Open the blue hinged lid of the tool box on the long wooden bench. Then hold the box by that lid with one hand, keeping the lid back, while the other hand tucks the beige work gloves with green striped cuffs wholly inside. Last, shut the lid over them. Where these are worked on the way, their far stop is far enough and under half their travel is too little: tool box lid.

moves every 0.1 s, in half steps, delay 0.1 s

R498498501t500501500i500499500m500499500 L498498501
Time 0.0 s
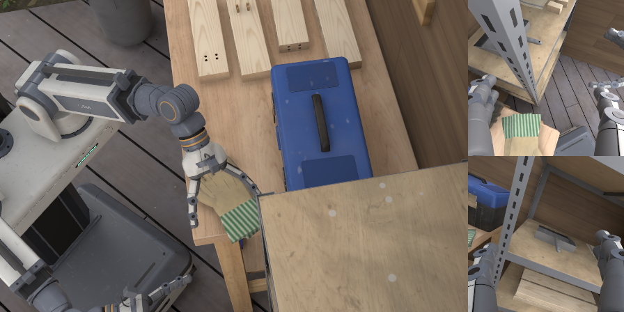C561 R449849350598509519521456413126t500425646i512574647m488574647e371840356 L470825397532573440412499452126t500575645i512426647m488426647e431791444

R495508518487490500500t500509500i500491500m500491500 L502504514510510493500
R490526545466476499500t500512500i500488500m500488500 L507512538525522480500
R485538563453466497500t500511500i500489500m500489500 L511516553536532473500
R481542568451464496500t500508499i500490499m500490499 L510516555538536472500
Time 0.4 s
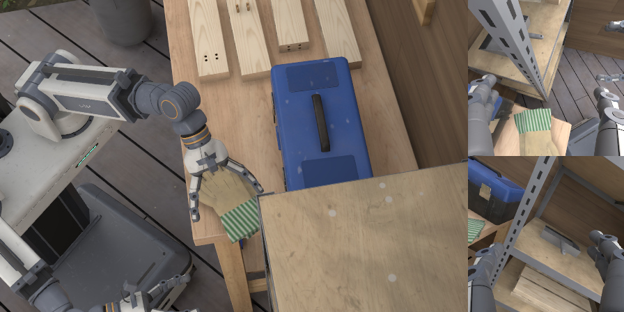C561 R448852354596511526527447420115t500433646i512565647m488565647e372841356 L471827400533576444409509460126t500575645i512426647m488426647e431791445

R476542568454462493500t500506500i500489500m500489500 L510516555538538474500
R472540567455458490500t500506500i500489500m500489500 L509514558539538476500
R467540564457456488500t500506500i500488500m500488500 L507514558540538480500
R462540563459456487500t500507500i500489500m500489500 L505512561541540482500
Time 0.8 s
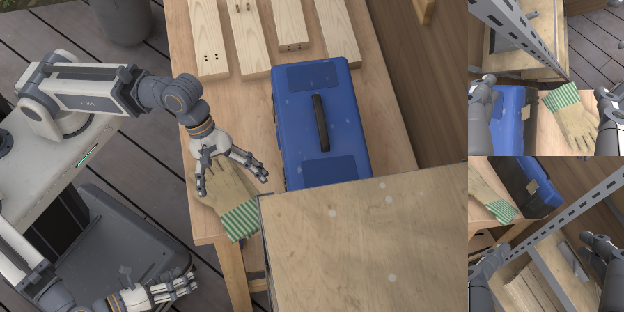C561 R443863371585520549543420459090t500443646i512551647m488551647e372845358 L474831414535584459407537497126t500575645i512426647m488426647e432791448

R459540560460456485500t500508500i500489500m500489500 L504510562541542484500
R455538559461454482500t500509500i500495500m500495500 L502510562542542486500
R450536556465452481500t500509500i500496500m500496500 L500510563540542488500
R447536553469452480500t500509500 L500508565541542492500
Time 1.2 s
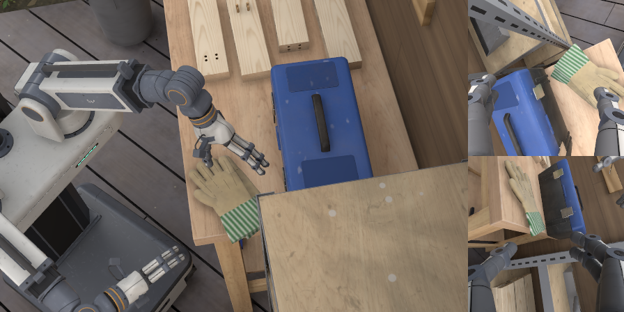C561 R435871383571527565541409494071t500451646i512540647m488540647e373849359 L475834426535590473415543532126t500575645i512426647m488426647e433790451

R444534550472450477500t500500499i500496500m500496500 L498504565540542494500
R439532549476450476500t500509499i500490499m500490499 L496502564541544496500
R454520534484462482500t500502500i500498500m500498500 L492502565540544501500
R477508515491482492500t500511499i500495499m500495499 L490502565538546503500
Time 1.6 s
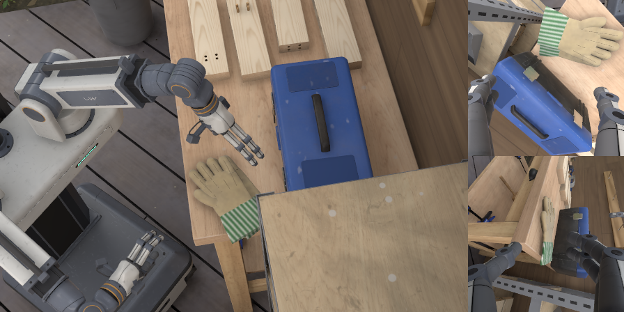C561 R421880396547533582519406528056t500460645i512534646m488534646e374852361 L475836442533594491437529572126t500575645i512426647m488426647e434790454

R495500504t500499500i500505500m500505500 L490500565540546507500
L488498566538544510500
L489498549528532509500
L494498523514516504500
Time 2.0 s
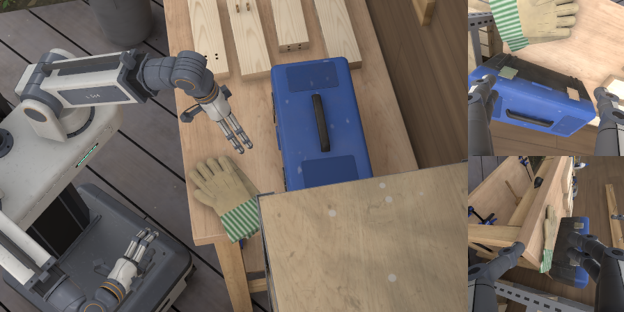C561 R419881397544534583516406531056t500462645i512536646m488536646e374852362 L473836455528596506460506592126t500575645i512426647m488426647e435789458

hold
hold
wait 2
L498496501
R498496501
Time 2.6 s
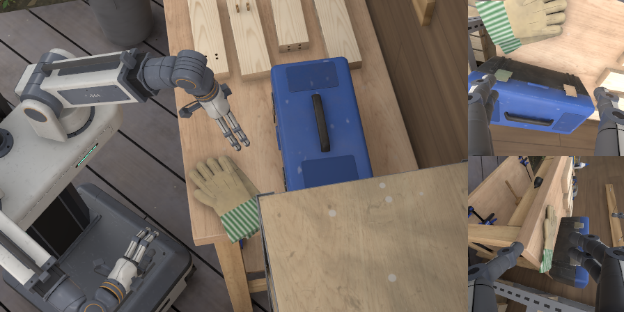C561 R420881397544535583516406530060t500461645i512538646m488538646e374852361 L473836458527596510467500594126t500575645i512426647m488426647e435789458

hold
hold
L499504498499498498500
L508538493501492498500
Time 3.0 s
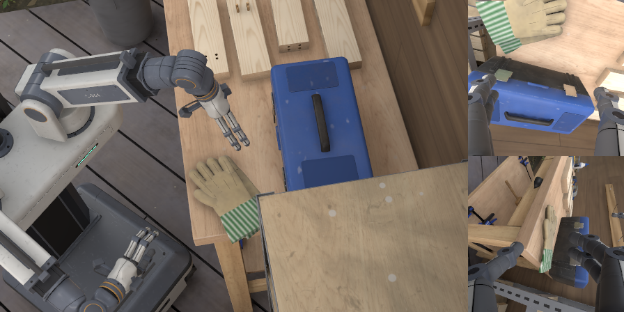C561 R419880397544535583516406530060t500461645i512538646m488538646e374852362 L473836458527596510467500594126t500575645i512426647m488426647e435789458

L517576487503488497500
L520594484505486496500
L522596483507484494500
L522594483506484492500
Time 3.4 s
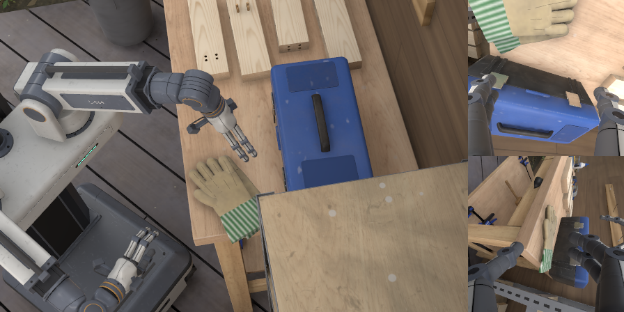C561 R420880397544535583516406530060t500461645i512538646m488538646e374852362 L476850456528595514460498591126t500575645i512426647m488426647e436800454

L520594484503484491500
L517590489503486489500
L517582493502488487500
L515570500502492491500
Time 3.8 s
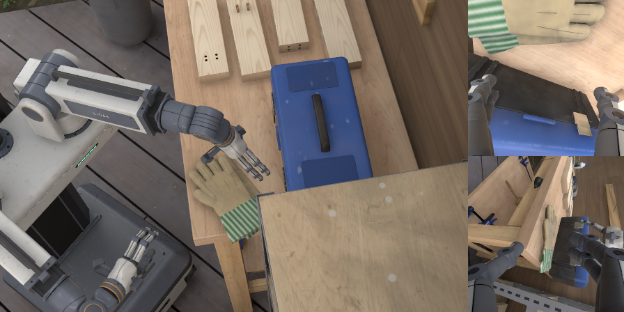C561 R420880397544535583516406531060t500461645i512538646m488538646e374852362 L480868453531593521450498586126t500575645i512426647m488426647e438817449

L510558505499496496500
L508548512499498498500
L507544517
L508542519
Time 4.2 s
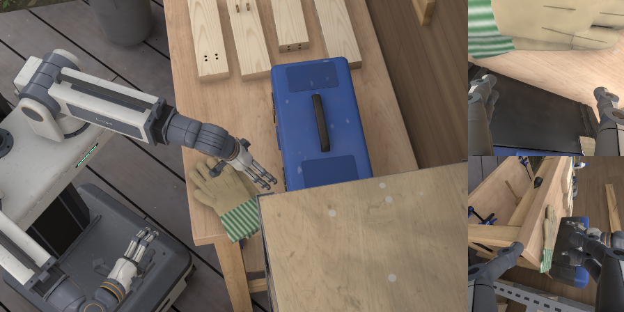C561 R420880397544535583516406530060t500461645i512538646m488538646e374852362 L484885453535591523445500584126t500575645i512426647m488426647e439829448

L506542519
L506542519
L505538515
L495522506
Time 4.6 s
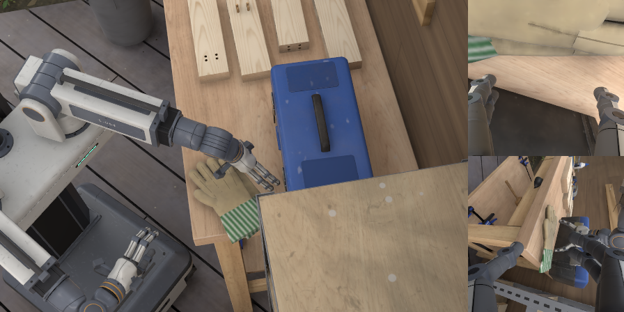C561 R420880397544535583516406530060t500461645i512538646m488538646e374852362 L485893457535591523445500584126t500575645i512426647m488426647e441836451

L486506494
L485500484497508503500
L487498479496516507500i500502501
L487496477497520509500
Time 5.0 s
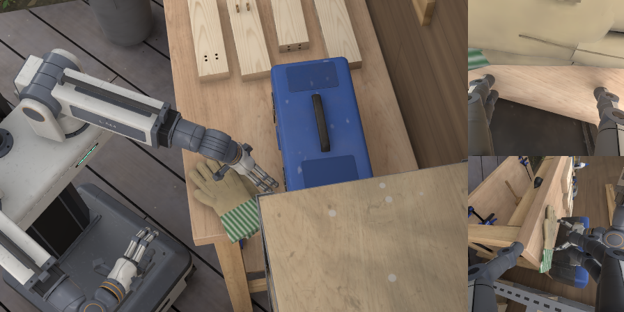C561 R419880397544535583516406530060t500461645i512538646m488538646e374852362 L484898457535591521447501585126t500575645i512425646m488426647e439838452

L486496473495522512500i500502501
L483498472494524514500i500502501
L484498473494524514500
L482496474495524512500
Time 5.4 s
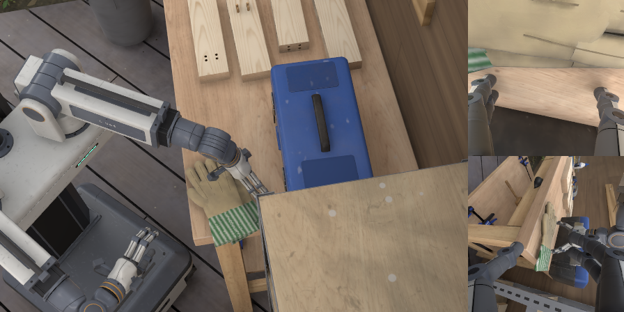C561 R420880397544535583516406530060t500461645i512538646m488538646e374852362 L481897451530594513461500592126t500575645i512426647m488426647e439837451

L481496477497522509500
L485498486499514504500
L494498495
hold
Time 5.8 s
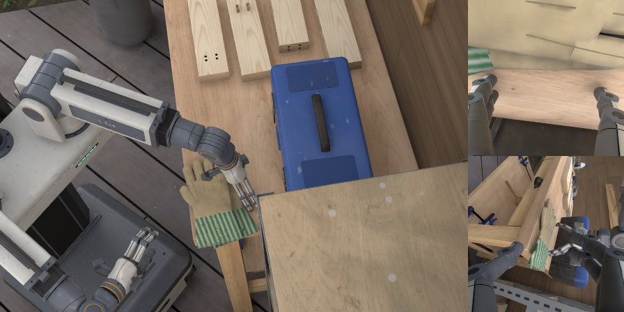C561 R420880397544535583516406530060t500461645i512538646m488538646e374852362 L478897446525597507474500597126t500575645i512427647m488426647e439836451

Li500500499
L498498499498502501500
L494498493499506504500
L488496489498512507500i500499500
L485496486498516507500i500498500
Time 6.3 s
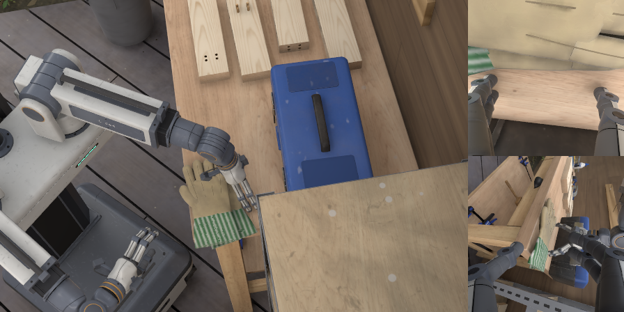C561 R420880397544535583516406530060t500461645i512538646m488538646e374852362 L477898445524597506477500597126t500575645i512427646m488426647e439836450

L485498486500516506500
L485498486500514506500
L488494489498512507500t500496500i500505500m500504500
L501482498t500488500i500513500m500512500
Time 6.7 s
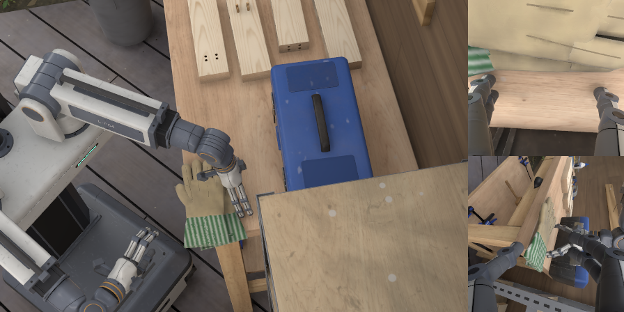C561 R420880397544535583516406530060t500461645i512538646m488538646e374852362 L474897442520598503488500599126t500575645i512425646m488426647e439835449

L516470506t500488500i500512500m500512500
L522464512500502500500t500490500i500511500m500511500
L522464517501504498500t500493500i500511500m500511500
L521464527500504494500t500495500i500511500m500511500
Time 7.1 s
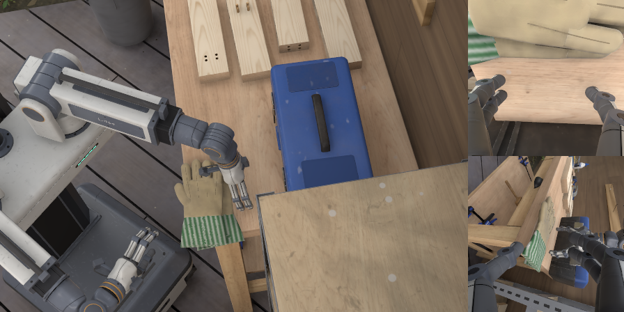C561 R420880397544534583516406530060t500461645i512538646m488538646e374852362 L477892443518598501491500600106t500562646i512439647m488439647e442831450

L519462536499506490500t500495500i500511500m500511500
L519464544500508487500t500494500i500511500m500511500
L520464548500510487500t500492500i500512500m500511500
L525464549500510485500t500492500i500512500m500511500
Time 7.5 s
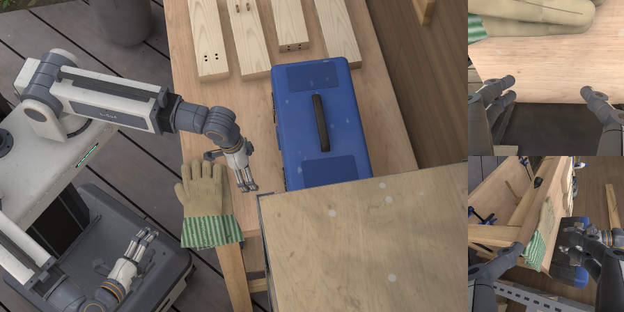C561 R419880397544534583516406530060t500461645i512538646m488538646e374852362 L481885450524597500496501600086t500555646i512453647m488453647e443826456

L531462547502510485500t500491500i500511500m500511500
L532468545502510487500t500491500i500505500m500505500
L530472539501508489500t500491500i500504500m500505500
L522482531500506492500t500491500
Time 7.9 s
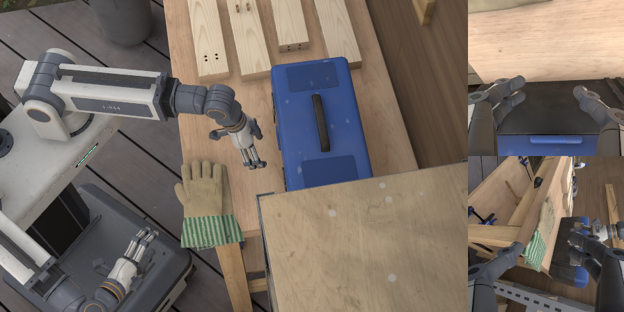C561 R419880397544534583516406530060t500461645i512538646m488538646e374852361 L488878460534594499504500600063t500545646i512465647m488464647e443822465

L513490523t500498499i500503499m500503499
L505494511t500491498i500509498m500509498
L501496504501500498500t500498500i500501500m500501500
Lt500491499i500504500m500505500
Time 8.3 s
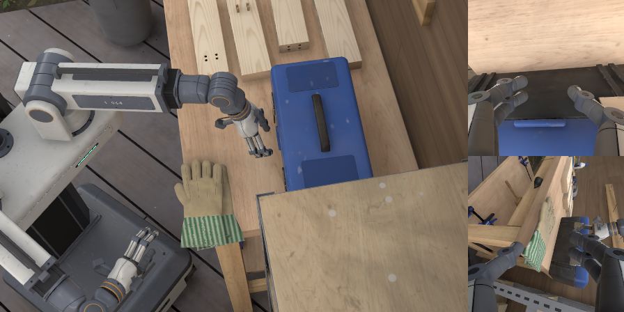C561 R420880397544535583516406530060t500461645i512538646m488538646e374852362 L492875465537593497506500600054t500538646i512468646m488468646e445820469

L498498499500500500500t500500501i500496501m500496501
hold
L496500495
L488512472501498502500t500501500
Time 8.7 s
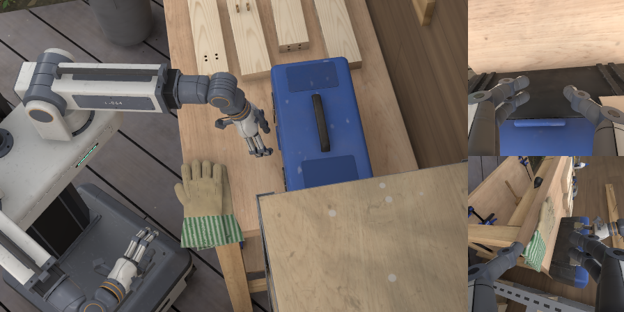C561 R420880397544535583516406530060t500461645i512538646m488538646e374852362 L492875465537593498506500600047t500533646i512469647m488469647e445820469

L480526447499494504500
L476532434499492504500
L474532433501492504500
L471532436501494504500
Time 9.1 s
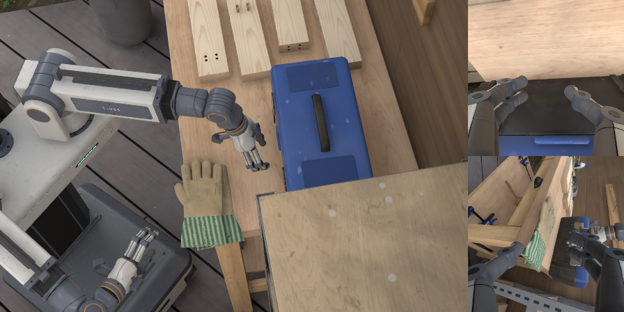C561 R420880397544535583516406530060t500461645i512538646m488538646e374852362 L489880455535594499503500600049t500534646i512467647m488467647e443824461

L467530437499494504500
L466530441499494504500
L470532446499494504500
L474532454499496502500
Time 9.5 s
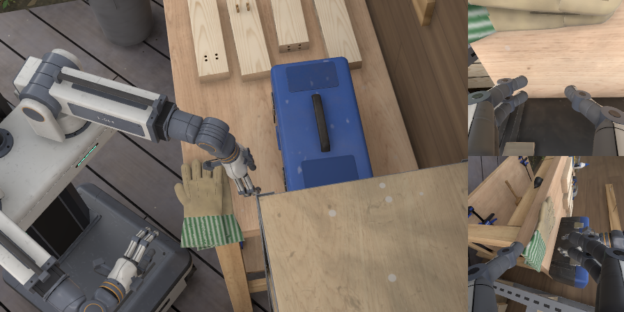C561 R420880397544535583516406530060t500461645i512538646m488538646e374852362 L483887443533594501498500600050t500534646i512467647m488467647e439829450

L476530461499496502500
L478530469
L482528476
L479516485499498504500
